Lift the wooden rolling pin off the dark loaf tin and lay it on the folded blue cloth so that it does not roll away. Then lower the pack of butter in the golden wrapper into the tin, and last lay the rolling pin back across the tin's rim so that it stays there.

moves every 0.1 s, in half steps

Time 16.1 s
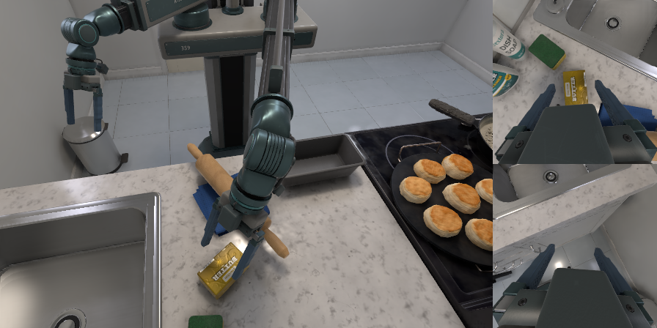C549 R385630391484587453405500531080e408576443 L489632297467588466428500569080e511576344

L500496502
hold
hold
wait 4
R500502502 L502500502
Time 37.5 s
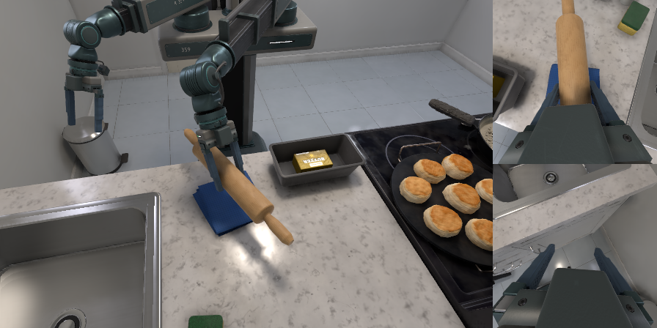C549 R385630391484586451405500531080e408576444 L493630343526585455421491439055e485576396

hold
hold
L501496504
hold
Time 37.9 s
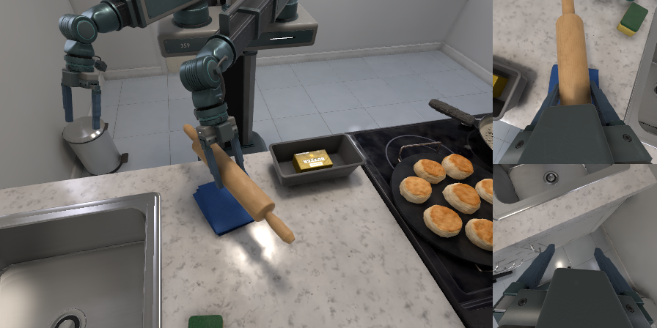C549 R385628391484587453405500531080e408574443 L493628343525586456421491439055e486574395

L501494504
L507494507
L529494518500506500500
L557494530500512500500
L579494541500516500500
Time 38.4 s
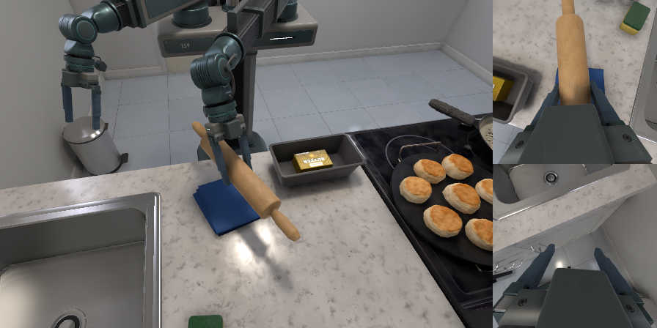C549 R385628391484587453405500531080e408574443 L497628345524586455419492441055e492574399

L590494548500518500500
L594496551500518500500
L594496549500518500500
L594496549500518500500
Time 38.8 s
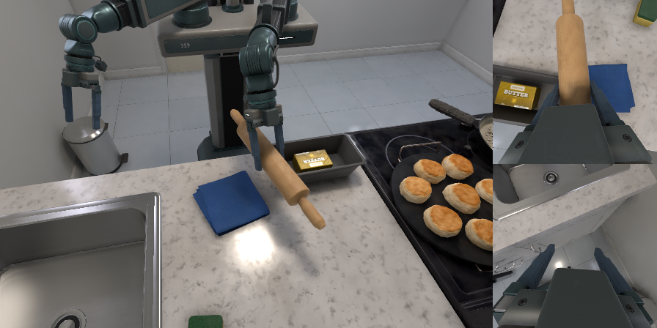C549 R385628391484587453405500531080e408574443 L520628356516586451411491455055e513574412

L594496549500518500500
L594496549500518500500
L592496548500518500500
L581496543500516498500
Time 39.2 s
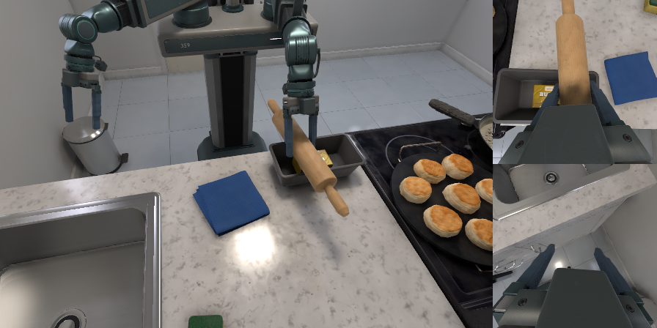C549 R385628391484587453405500531080e408574443 L540628367508586450405491469055e534574424

L566496537500512498500
L546496526500508500500
L529496516500506500500
L513496508
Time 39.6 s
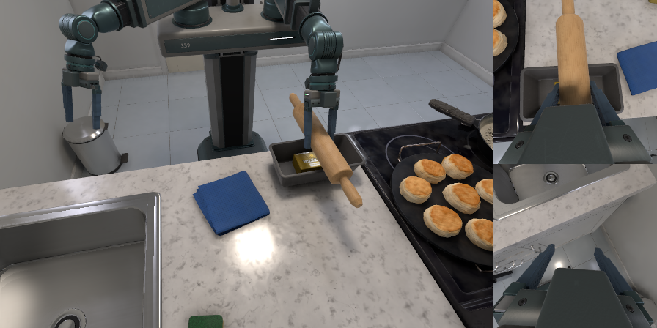C549 R385628392484587453405500531080e408574443 L551628372505586449403491476055e545574430

hold
hold
hold
R500502502e500506500 L501502504e502506502
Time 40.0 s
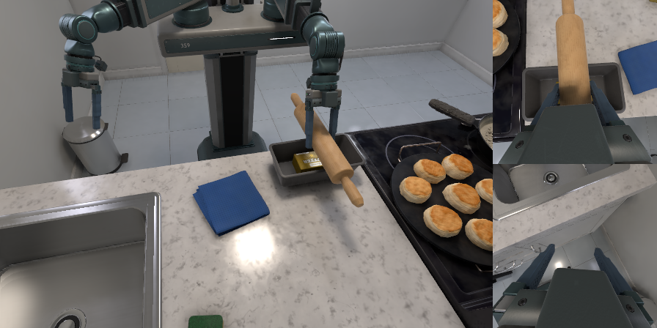C549 R385628391484587453405500531080e408574443 L552628373505586449403492477055e545574430

R500516502e500518500 L501514504e502518502
R500528502e500530500 L501526504e500530502
R502530502e500532502 L500528502e500532502
R502518502e500522502 L500518502e502522498
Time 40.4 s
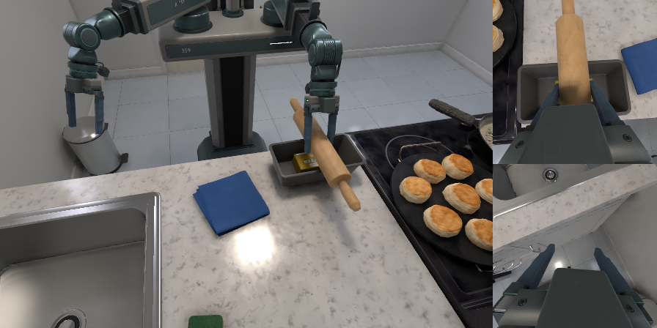C549 R385634391484587453405500531080e408579443 L552633373505586449403492477055e545579430

hold
hold
hold
L500496502
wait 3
L500498502500500500525
hold
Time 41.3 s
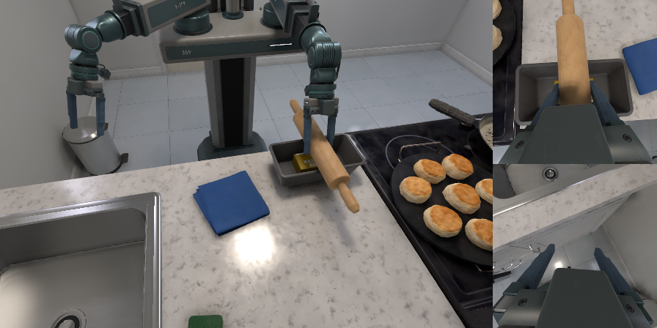C549 R386634391484587453405500531080e408580443 L552634373505586449403492477055e545580430

hold
hold
hold
hold
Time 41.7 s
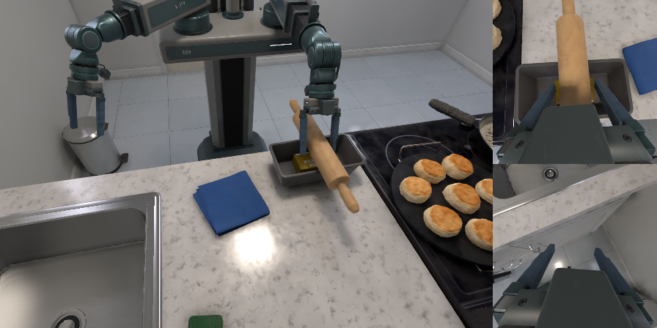C549 R386634391484587453405500531080e408580443 L552634373505586449403492476080e545580430

hold
hold
hold
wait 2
R500494502 L502496502
